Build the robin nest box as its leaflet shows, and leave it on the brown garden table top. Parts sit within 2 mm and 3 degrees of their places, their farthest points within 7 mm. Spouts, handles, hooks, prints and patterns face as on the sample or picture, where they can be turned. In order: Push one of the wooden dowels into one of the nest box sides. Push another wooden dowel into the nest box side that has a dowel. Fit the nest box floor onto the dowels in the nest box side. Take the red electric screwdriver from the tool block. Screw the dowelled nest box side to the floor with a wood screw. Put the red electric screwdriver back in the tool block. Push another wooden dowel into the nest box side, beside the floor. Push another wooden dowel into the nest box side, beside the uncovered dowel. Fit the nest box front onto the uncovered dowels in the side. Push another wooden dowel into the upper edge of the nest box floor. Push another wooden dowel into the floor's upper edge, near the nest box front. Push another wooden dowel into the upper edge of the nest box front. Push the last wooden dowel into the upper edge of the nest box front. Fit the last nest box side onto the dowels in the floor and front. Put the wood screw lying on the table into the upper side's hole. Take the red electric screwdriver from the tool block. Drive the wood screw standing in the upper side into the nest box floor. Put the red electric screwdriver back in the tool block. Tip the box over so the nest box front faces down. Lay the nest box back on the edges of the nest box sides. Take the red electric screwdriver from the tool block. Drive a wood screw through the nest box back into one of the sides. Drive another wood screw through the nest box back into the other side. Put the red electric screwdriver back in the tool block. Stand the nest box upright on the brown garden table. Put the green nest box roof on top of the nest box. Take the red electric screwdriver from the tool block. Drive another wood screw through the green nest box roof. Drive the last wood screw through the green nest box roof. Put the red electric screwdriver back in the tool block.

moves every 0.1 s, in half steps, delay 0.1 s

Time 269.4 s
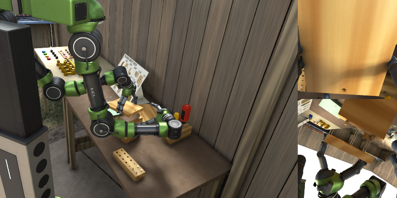C528 R515679536431538561460551424126t500425645i512574647m488574646e460661481 L487683555501600498566501575119t500568646i512432647m488432647e392647529

L497520499502502499500
hold
hold
hold
hold
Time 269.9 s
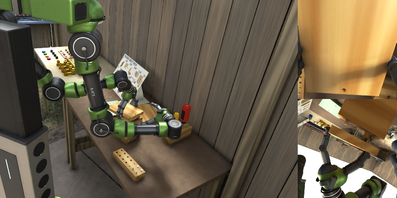C528 R515679536431538561460551424126t500425645i512574647m488574646e460661481 L488687555501600500568500574119t500568646i512432647m488432647e391648528

hold
hold
L496496500
hold
hold
L497496499
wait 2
L497500499501500502500
L496504500503500503500
L496506500504500505500
L496508500505500507500
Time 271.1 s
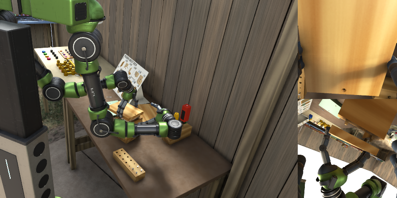C528 R515679536431538561460551424126t500425645i512574647m488574646e460661481 L488688555500600500568500574119t500568646i512432647m488432647e392648528

L496508500505500507500
L496510500
L496514500503500503500
L496516500
L496518500
